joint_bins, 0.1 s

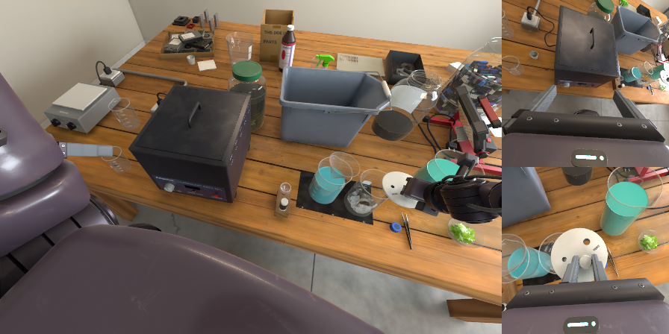R joints 87 62 -101 111 -52 -31 -49, 561 -252 217, 57 -1 -82, -1 -100 1, 24. L joints 157 10 65 143 83 36 -52, 206 438 418, 67 -11 -73, 15 -95 28, 110. Torso joints 788. Base. Camera 119 33 728, 51 26 -82, 44 -90 0

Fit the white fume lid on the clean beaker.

128 126 128 128 127 127 129 1 128 128 128 128 128 128 128 255 128 128 128 128
